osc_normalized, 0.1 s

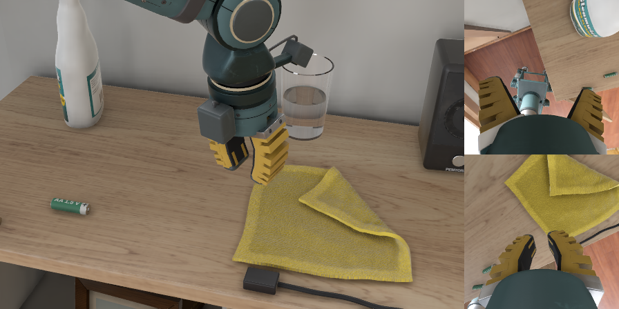R 648 -502 896, 16 2 -99, 8 -100 0, 22. L 546 -26 1000, 0 0 -100, 0 -100 0, 87. Camera 198 -884 1292, 62 56 -55, 67 -74 1

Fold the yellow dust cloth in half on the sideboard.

[0.059, -0.004, -0.058, 0.000, 0.000, 0.000, 0.54, 0.000, 0.000, 0.000, 0.000, 0.000, 0.000, -1.00]
